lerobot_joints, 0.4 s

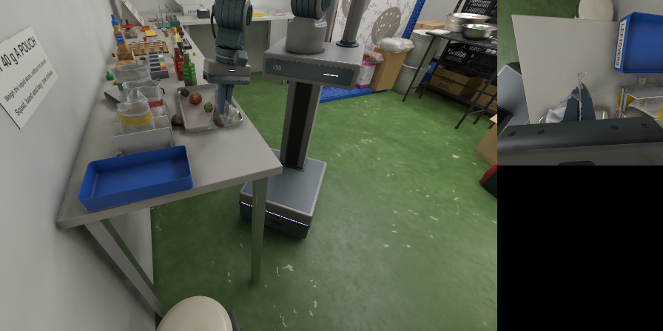R joints 17 34 7 118 -22 17 140, 536 -100 942, 20 -8 -98, 74 -65 20, 3. Torso joints 605. Base. Camera 1029 191 1236, -69 -30 -66, -40 92 0
{"j1.pos": 16.7, "j2.pos": 33.7, "j3.pos": 7.1, "j4.pos": 118.5, "j5.pos": -22.0, "j6.pos": 16.9, "j7.pos": 140.3, "grip.pos": 3, "t1.pos": 605.2, "forward.pos": 0.0, "left.pos": 0.0, "turn_left.pos": 0.0}

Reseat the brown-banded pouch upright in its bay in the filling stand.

{"j1.pos": 14.7, "j2.pos": 35.3, "j3.pos": 7.7, "j4.pos": 116.4, "j5.pos": -27.8, "j6.pos": 21.9, "j7.pos": 131.0, "grip.pos": 3, "t1.pos": 605.2, "forward.pos": 0.0, "left.pos": 0.0, "turn_left.pos": 0.0}
